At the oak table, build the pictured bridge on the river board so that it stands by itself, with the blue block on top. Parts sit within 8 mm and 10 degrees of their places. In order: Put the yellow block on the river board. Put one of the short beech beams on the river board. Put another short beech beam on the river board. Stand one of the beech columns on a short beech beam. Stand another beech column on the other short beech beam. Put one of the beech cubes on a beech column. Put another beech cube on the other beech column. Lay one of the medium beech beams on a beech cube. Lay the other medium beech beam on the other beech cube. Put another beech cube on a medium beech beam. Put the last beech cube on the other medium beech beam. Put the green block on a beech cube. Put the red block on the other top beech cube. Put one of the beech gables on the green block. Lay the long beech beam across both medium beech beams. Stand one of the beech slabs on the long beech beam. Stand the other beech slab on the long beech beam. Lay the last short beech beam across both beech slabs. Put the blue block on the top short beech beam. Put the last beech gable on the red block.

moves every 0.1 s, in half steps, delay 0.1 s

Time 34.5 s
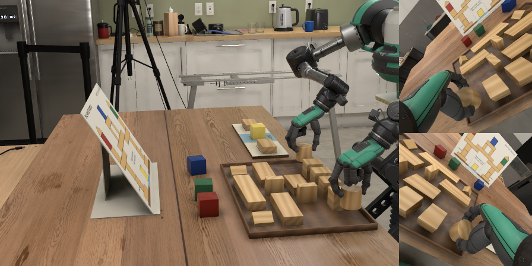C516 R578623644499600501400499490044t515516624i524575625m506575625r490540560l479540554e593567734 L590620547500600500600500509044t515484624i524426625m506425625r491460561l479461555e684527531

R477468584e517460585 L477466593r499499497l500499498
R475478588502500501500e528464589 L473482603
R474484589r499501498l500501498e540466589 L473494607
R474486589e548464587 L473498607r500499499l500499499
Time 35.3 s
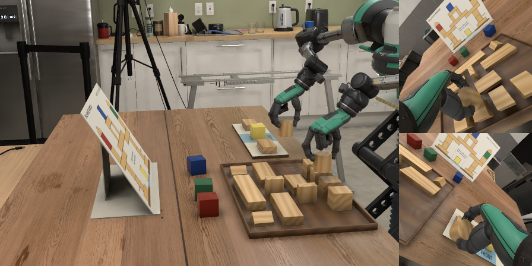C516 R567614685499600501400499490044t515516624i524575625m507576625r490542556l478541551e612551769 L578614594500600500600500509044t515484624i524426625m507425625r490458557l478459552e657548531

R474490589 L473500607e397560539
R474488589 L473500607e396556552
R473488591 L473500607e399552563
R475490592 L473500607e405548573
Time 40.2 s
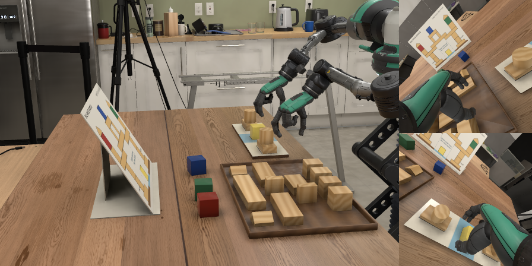C516 R561613701500600500400500492056t515511625i524582625m507582625r490540566l479539559e622546777 L569613635500600500600500508056t515489624i524418626m507418625r490460566l478461560e622564553

R527504397 L527508409
R529506398501502498500 L525508408
R527504397 L525506408500502500500
R527506397e430534411 L525506408
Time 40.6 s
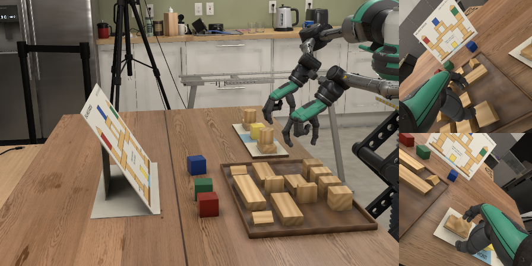C516 R567614679500600500400500493055t515511625i524582625m507582625r490540566l479539559e605554762 L574615615500600500600500507056t515489624i524418626m507418625r490460566l478461560e640557538

R527506397e437530406 L527506409
R526504399e447530398 L526508411
R528506400e458532395 L526508411
R529506398e466530393 L527508409500502500500
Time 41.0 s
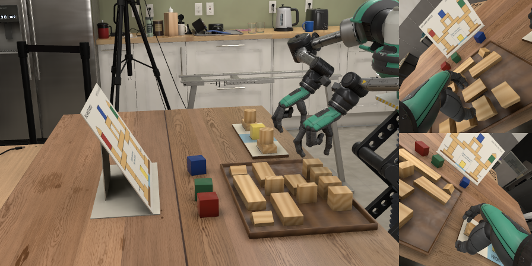C516 R572615656500600501400500493055t515511625i524582625m507582625r490540566l479539559e593561741 L580617596500600500600500507056t515489624i524418626m507418625r490460566l478461560e658547530

R527506397499502502500e476526390 L527508409
R526508399e484524390 L525510408
R527516402e496522395 L525514412
R525526408e504522404 L522520420
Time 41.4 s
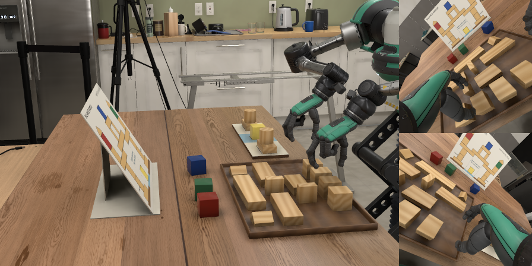C516 R578617634499600501400499494055t515511625i524582625m507582625r490540566l479539559e589566717 L585619576500600500600500506056t515489624i524418626m507418625r490460566l478461560e674536529

R518532431 L517524438
R510536460 L510528460
R506530483 L506524483
R502518497 L502516497
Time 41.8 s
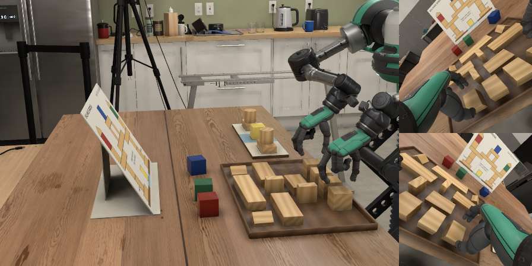C516 R581625621499600501400499494055t515511625i524582625m507582625r490540566l479539559e591570706 L588625564500600500600500506056t515489624i524418626m507418625r490460566l478461560e678534530

R499510502500500500500 L500508500
L500504500
hold
R500500500
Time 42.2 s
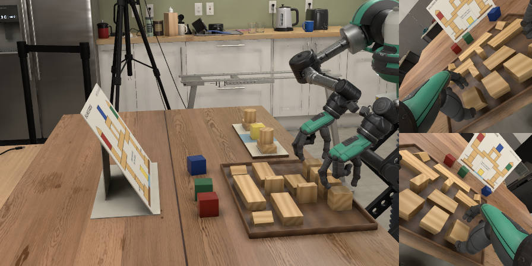C516 R581626621499600501400499494055t515511625i524582625m507582625r490540566l479539559e592571706 L588626564500600500600500506056t515489624i524418626m507418625r490460566l478461560e677534530

hold
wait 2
R502510501 L499510502
R502520501 L499520502
R502526501 L499526502
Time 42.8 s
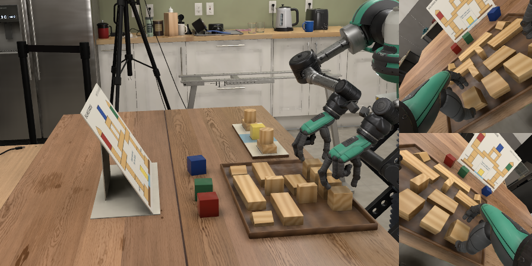C516 R581628621499600501400499494055t515511625i524582625m507582625r490540566l479539559e592572706 L588628564500600500600500506056t515489624i524418626m507418625r490460566l478461560e676535529

R500524500t500502500i500497500m500497500 L500526500t500497500i500502500m500503500
R500520500t500505500i500495500m500495500 L500520500t500495500i500505500m500505500
R500512500i500495500m500495500 L500510500t500495500m500505500
Rt500504500i500495500m500495500 L500504500t500496500i500505500m500505500
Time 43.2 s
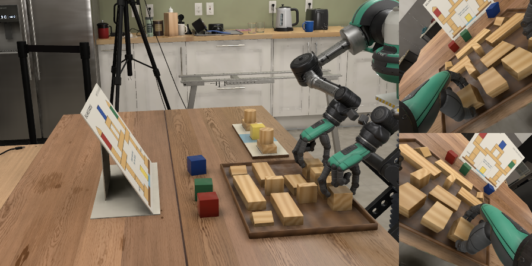C516 R581632621499600501400499494050t515514625i524578625m507579626r490540566l479539559e593573706 L588633564500600500600500506050t515486624i524421626m507421625r490460566l478461560e674537529

Rt500502500i500499500m500499500 Lt500501500i500506500m500501500
Rt501508499i500497500m500497499r500500498l500500499 Lt500497500i500502500m500502500
Rt501514498i499495499m499494498r500500497l500500497 L502498501t501490499i499503499m500504499r500499498l500500498
R501486503t501515498i499493499 L502488501t501484498i499505499m500506498r500500497l501500497
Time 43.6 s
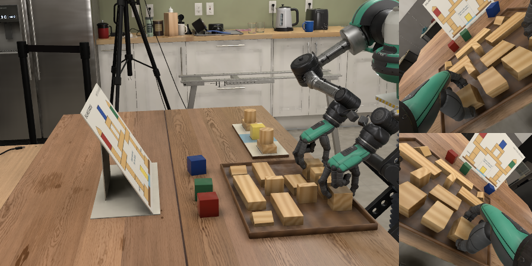C516 R581633621499600501400499494047t515516624i524577625m507577625r490540565l479539558e593573706 L588633564500600500600500506048t515486625i524423626m507423626r490460566l478461559e674537529

R499470506t501515498i499492499m500492498r500500497l501500497e491484504 L500472500i499506499m499507498r500500497
R495448520r500500497e486474520 L499450502t501485498i500508499m499508498r500500497l501499497
R490436540l501501498e482470541 L498432508r500500497
R483438567r500500497l500500498e485470568 L491430527r500500497l500500498
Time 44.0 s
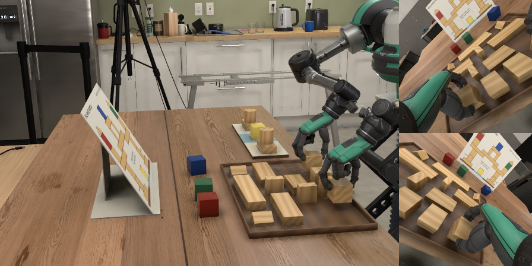C516 R580621627499600501400499494046t515516625i523577625m507577625r490540561l479540555e590569711 L588621565500600500600500506046t515484624i524423625m506423625r490460561l479460555e678533530

R479448585e490470587 L479438550r500500497l500500498
R474460597r500501497l500500498e499470598 L470454573
R472470600e510472604 L466468584r500499497l500499498
R472474600e520470606 L464478590
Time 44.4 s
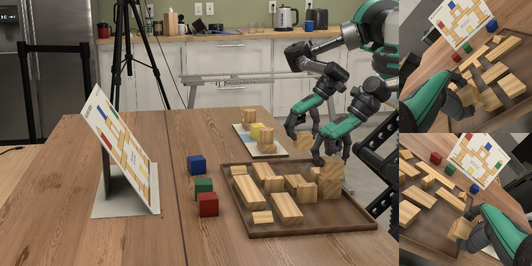C516 R574613648499600500400499494046t515516625i523577625m507577625r490541558l479540553e590563732 L581612581500600500600500506046t515485625i524423625m506423625r491459558l479459553e671538529

R475476599r500501498l500501499e529466604 L463484592
R474476601500498500500 L465488593r499499499l500499499
R474476601 L465490593
R474476601t500515497r499501499l500501499 L467490594500498500500e400546533
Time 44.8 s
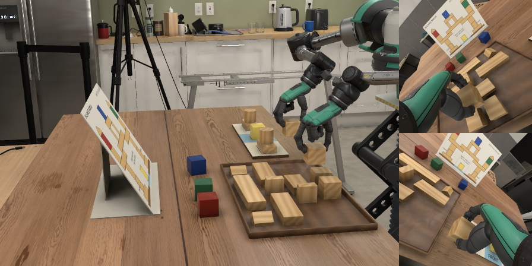C516 R570609667499600500400499493046t515516625i523577625m507577625r490542556l478541552e599555755 L575610599500600500600500506046t515485625i524423625m506423625r490459557l478458552e652550532

R474478601 L469490594t500484498i499508499r500499499l500500499e400540542
R474478601503498499500 L471490595e404538552
R474478601 L471492595e408536559
R474478601 L471490595e415530568
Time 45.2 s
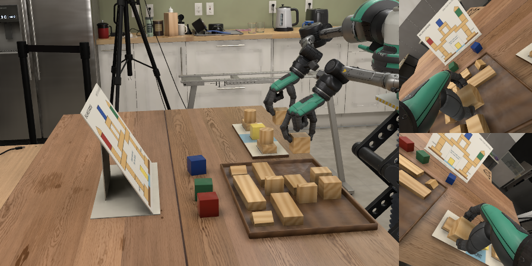C516 R564604692500600501400500492046t515516624i523577625m507577625r490543556l478542551e615547773 L568608622501600500600499507046t514484625i524424625m506423625r490458556l478458551e631558543

R474484601 L474490594499498502500e419526573
R473486603 L475490595e425522578
R473490603 L477492596e432518583
R473492603500498500500 L479488597e439512585
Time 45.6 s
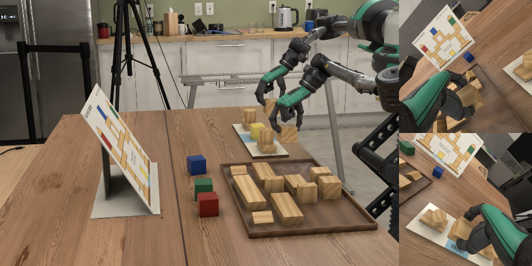C516 R559601712500600501400500492046t515516624i523577625m507577625r490543556l478542551e634540782 L563607640500600499600500508046t514484625i524424625m506423625r490458556l478458551e614563560

R473496603 L481490598500498500500e446508589
R473500603 L482490596e454504591
R473502603 L482490596e461502591
R475504604 L483492597e468500593
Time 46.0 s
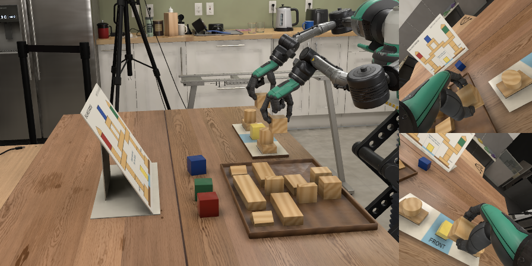C516 R553601734500600501400500491046t515516624i523577625m507577625r490543556l478542551e646535785 L559605661500600499600500509046t514484625i524424625m506423625r490458556l478458551e604564580

R476506602499500502500 L483494597e474496594
R475510599 L485496594e480494591
R475514595 L487502588e488496586
R481522575 L489514568e496498565
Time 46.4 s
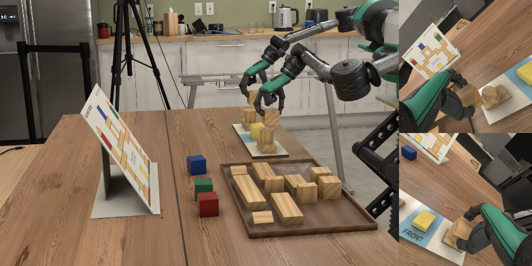C516 R548604758500600500400500491046t515516624i523577625m507577625r490543556l478542551e650534785 L556605684500600499600500509046t514484625i524424625m506423625r490458556l478458551e600563600

R487526548 L494522545e499492541
R494522522 L498520520e497490517
R500514504 L501514503e496492502
R501508498 L501508498e498496496
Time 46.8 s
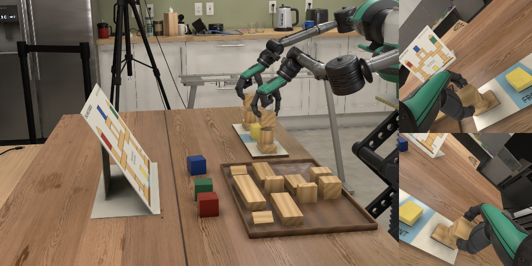C516 R547609763500600500400500491046t515516624i523577625m507577625r490543556l478542551e649535785 L555609688500600499600500509046t514484625i524424625m506423625r490458556l478458551e599561606

R501502498 L501502498502498501500
R501502498 L500500500
hold
hold
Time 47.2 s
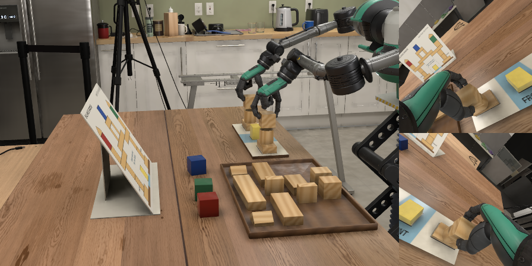C516 R547610763500600501400500491046t515516624i523577625m507577625r490543556l478542551e649535785 L555609688500600499600500510046t514484625i524424625m506423625r490458556l478458551e599561606

hold
R500498500500498500500
Rt502515498i500492499m499493499r500501500
L501500498
hold
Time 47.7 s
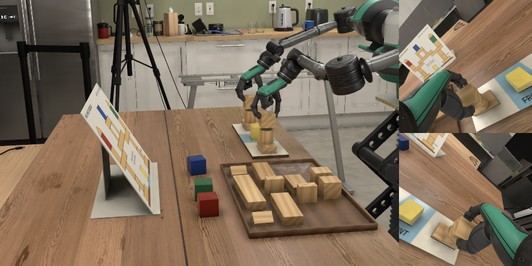C516 R547609763500600500401500490046t515516624i524577625m506577625r490543556l478542551e649535785 L555609688500600500600500510046t514484625i524424625m506423625r490458556l478458551e599561606

L501498498
hold
hold
R501506498 L498506499
R500514496t501511499i499494500m500494499 L497514498t501488498i499506499m500505499r500499500
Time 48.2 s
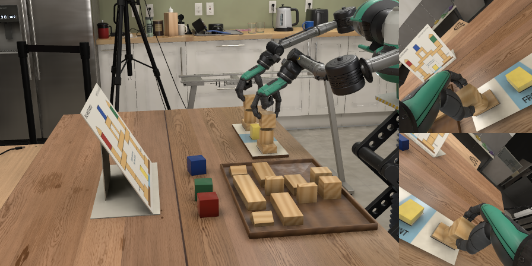C516 R547611762500600501401500490046t515516624i524577625m506577626r490543556l478542551e649535785 L555610688500600499600500510046t514484625i524424625m506423625r490458556l478458551e599561606

R500512496500502500500t500504500i500498500m500498500 L498514499501502498500t500496500i500502500m500502500r500499500
R500506500t500499500i500501500m500501500 Lt500501500i500499500m500499500r500501500
Rt500499500m500502500 L500500500500500500500t500501500i500499500m500499500r500501500
Rt500499500i500502500m500502500 Lt500501500i500498500m500498500
R500498500t500498500i500503500m500503500 Lt500502500i500497500m500498500
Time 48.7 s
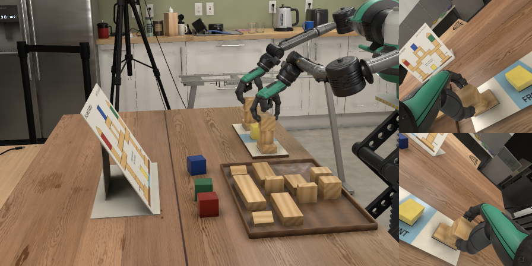C516 R547612762500600501400500491050t515513624i524578626m506579626r490543556l478542551e648535785 L555612688500600500600500509050t514487625i523422625m506422625r490458556l478458551e600562606

R500494500t500497500i500504500m500503500 L500494500t500504500i500496500m500496500
R501476498m500503500r500499501l500499501 L501480498
R502458497t500499500r500500503 L502464497t500501500r500502502l500501501
R501444479r500499504l501498505 L499452486r500501506l501502505
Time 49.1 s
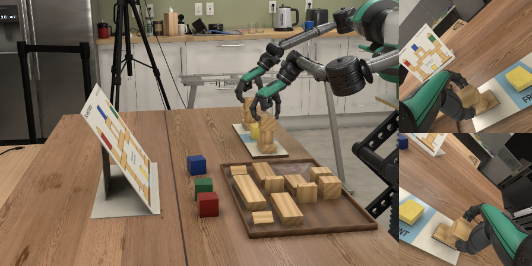C516 R547609762500600500400500491056t515511624i524582626m506582626r490543557l478541551e650535785 L555609688500600500600500509057t514490625i523418625m506418625r490458556l478458551e599561605

R500440458r500499503l501499504 L500448469t501499500r500501505l500501504
R500450430r500498506l501498504 L500462442l501501506e496482444
R499464408l500500504 L498480417r500500502
R497480396r500499504l500500504 L498496406r500500502l501501504
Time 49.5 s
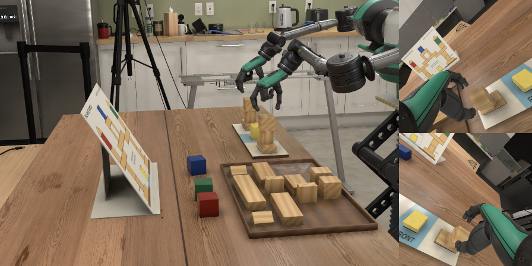C516 R547597751499600500400500491056t515511624i524582626m506582626r490541563l479539556e647535785 L555600678500600500600500509056t515489625i523418625m506418625r490460561l479461557e599558594

R498490394r500500502l500500502 L499508404r500500502l500500502
R500496392l501500501 L499516404r500500502e527502413
R500498392r500500501 L498518403r500500502e531498414
R498498394 L497518405r500500502e536498417
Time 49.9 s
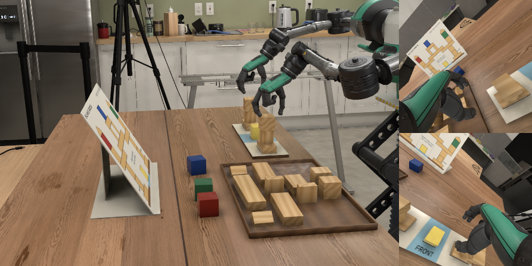C516 R546595728500600501400500491056t515511624i524582626m506582626r490541565l479539559e635538783 L554602658500600500600500509056t515489625i523418625m506418625r490460564l479461559e604559575

R500498395e424516471 L499520404e543500421
R501500393 L499518404e548496424
R498504394502502501500 L499518404e552494429
R500512395 L499518404e555492433
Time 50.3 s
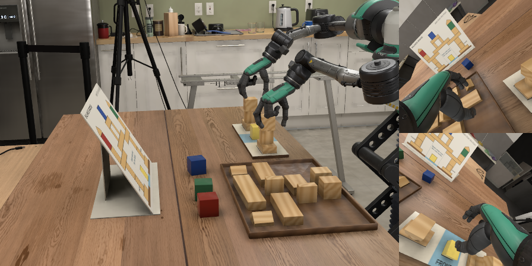C516 R545595705499600501400499491056t515511624i524582626m506582626r490540566l479539559e618542775 L554606637500600500600500509056t515489625i523418625m506418625r490460566l479461559e614558558

R500516395 L498520403500502500500e559492437
R500520395 L499520404e560488443
R499522397 L498516403e559484449
R501528398498500499500 L499518404e557484455
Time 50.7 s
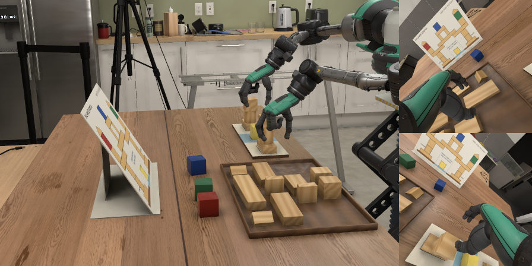C516 R545599682499600501400499492056t515511624i524582626m506582626r490540566l479539559e602547760 L553610616500600500600500508056t515489625i523418625m506418625r490460566l479461559e627555545

R500532400 L499518404e556482461
R499534401 L499518404
R501536402 L498518403
R502538401 L498518403
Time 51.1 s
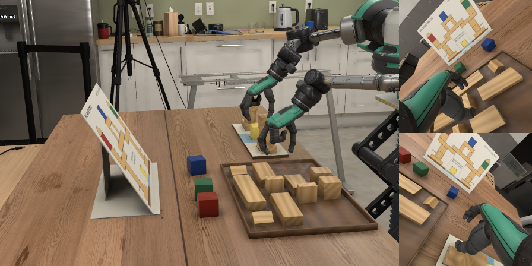C516 R544606660500600501400500492056t515511624i524582626m506582626r490540566l479539559e591553742 L552614595500600500600500508056t515489625i523418625m506418625r490460566l479461559e639552537

R499538401 L498518406
R501540402500502500500e481520404 L499520404
R499540404 L499522404500502500500
R498542406 L499526408
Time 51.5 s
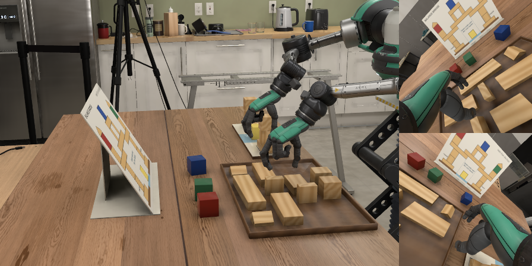C516 R544616636500600502400500493056t515511624i524582626m506582626r490540566l479539559e587559721 L552620572501600500600499507056t515489625i523418625m506418625r490460566l479461559e648549533

R500546414 L499530416
R500546434 L499532436
R500542458 L500532458
R500530481 L500524481
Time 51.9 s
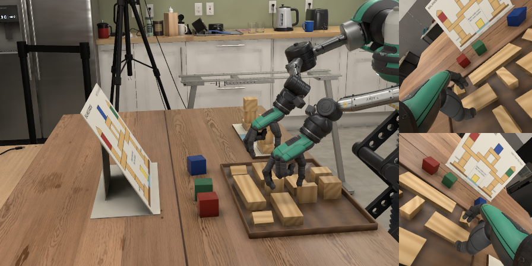C516 R544626621500600502400500493056t515511624i524582626m506582626r490540566l479539559e588564705 L551627557501600500600499507056t515489625i523418625m506418625r490460566l479461559e651549532

R499518497e501502494 L500516496
R499508502 L501508503
R499504502 L501504503
hold
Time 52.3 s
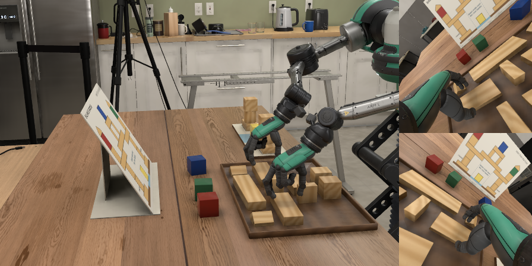C516 R543628620500600501400500493056t515511624i524582626m506582626r490540566l479539559e589564704 L551629557501600500600499507056t515489625i523418625m506418625r490460566l479461559e651550532

hold
hold
R500514500 L501512503499498502500
R501528503499498502500 L501526503
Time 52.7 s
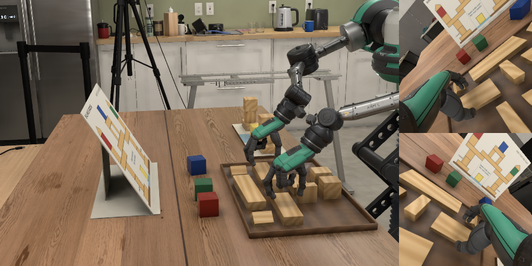C516 R543631620499600501400500493056t515511624i524582626m506582626r490540566l479539559e589565704 L551631557500600500600500508056t515489625i523418625m506418625r490460566l479461559e651550533

R502536501 L502536501
R499536502t500503500i500497500m500497500 L500536500t500498500i500503500m500503500e488508504
R500526500t500505500i500495500m500494500 L500526500t500496500i500505500m500505500
R500512500t500505500i500495500 L500512500t500496500i500505500m500505500
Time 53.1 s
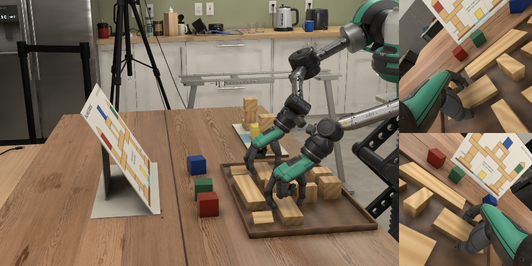C516 R543637621499600501400499492050t515514624i524579626m506578626r490540566l479539559e590568703 L551638557500600500600500508050t515487625i523421626m506421625r490460566l479461559e649552534

R502504501t500505500i500495500m500494500 Lt500496500i500505500m500505500
R502502501t500499500i500494500m500499500 Lt500496500i500501500m500501500
Rt500503500i500498500m500497499 Lt500496499i500502499m500502499
R500498500t500509499i499496499m500495498r500500498l500500498 L500498500t501490498i500504499m500504498r500500497l500500498
R500486500t501516498i499495499m500493498r500500497 L500488500t501486498i499507499m500507498l501500497
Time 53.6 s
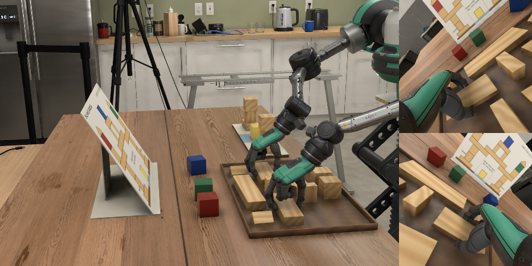C516 R543637621499600501400499492048t515513625i524576626m506577626r490540566l479539559e591568703 L551638557500600500600500508048t515486624i524423625m506423625r490460566l479461559e649552534

R500470500i499494499l501500497 L499472502r500500497
R500442500t501516498i499493499m500492498r500500497e488472509 L501448503t501486498i499508499m500508499r500500497l501499497
R501418503r500500497l501501497e483462513 L500430507r500500497
R500408516i500492499e482460526 L501426526498500499500i500508499r500500497l500500498
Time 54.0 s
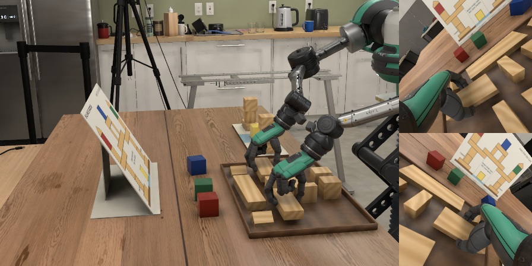C516 R543626621499600501400499492046t515515624i523576625m507576625r490540562l479539556e588563705 L551628558500600500600500508046t515485624i523423625m506424625r490460561l479460555e651549532

R501410533r500500497l500500498e482464541 L501434552r500500497l500500498
R501420557l500500498e486468562 L502444574
R500432577e492470579 L501456587t500485498r500499498l500499498
R501446592501500498500i499493499r500501498l500501498e502474590 L500466593
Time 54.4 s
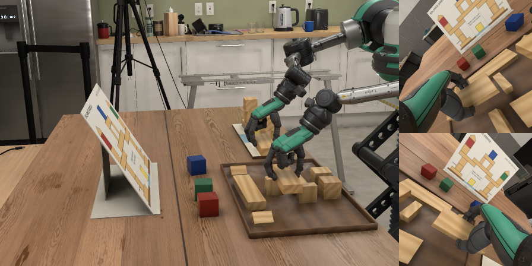C516 R544611629498600501400499492046t515515625i524576625m507576625r490540559l479540553e586556718 L552617569500600499600500508046t515485624i524424625m506424625r491460558l479460553e649548533

R501454599e509478594 L501474596
R500458600e517478596 L502478597r499499499l500499499
R500464600r500501499l500501499e523478593 L502482597
R500464600e531476591 L501480599
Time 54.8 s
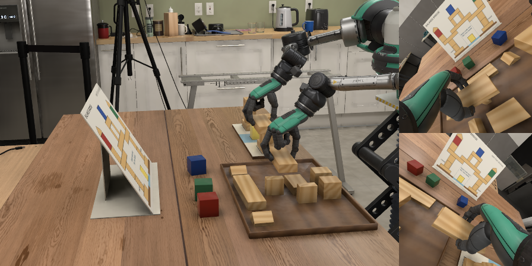C516 R544601650499600501400499492046t515515625i524576625m507576625r490541557l479541552e589551739 L552612590500600499600500508046t515485624i524424625m506424625r490459557l478459552e639551537

R500464600e538478588 L502480597t501485498r500499499l500500499
R500462600r499501499e544476585 L502480597
R502464602501498498500e553474583 L502480597
R502466602e559474580 L502480597500498500500
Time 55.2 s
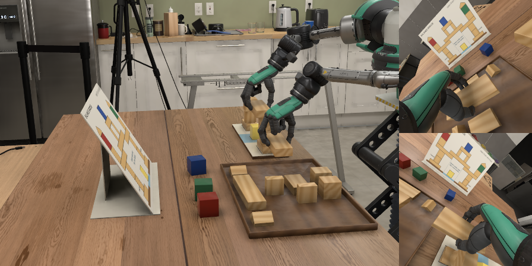C516 R544594672499600501400499492046t515515625i524576625m507576625r490542556l478541551e599546758 L553608611500600499600500508046t515485624i524424625m506424625r490458556l478458551e626554545

R502468602 L502480597
R502474602 L502482597
R502478602 L502478597e442506565
R501486603 L502480597e444502569
